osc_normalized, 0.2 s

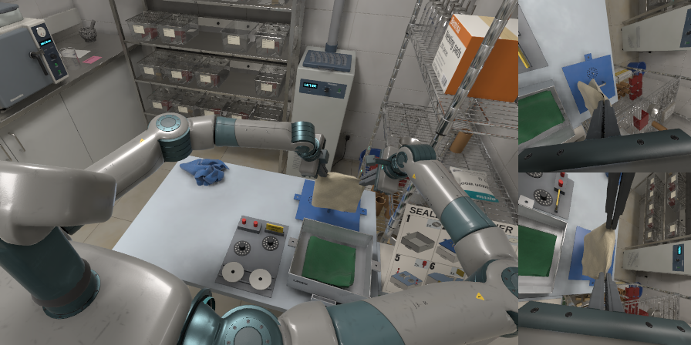R 714 -446 243, 49 27 -83, 87 -4 50, 4. L 718 -310 243, 47 -31 -83, 86 -3 50, 2. Base. Camera -52 -285 912, 71 19 -68, 27 -96 2

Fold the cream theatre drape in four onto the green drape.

[0.004, -0.004, -0.003, 0.000, 0.000, 0.000, 0.94, 0.000, -0.002, -0.001, 0.000, 0.000, 0.000, 0.95, 0.000, 0.000, 0.000]
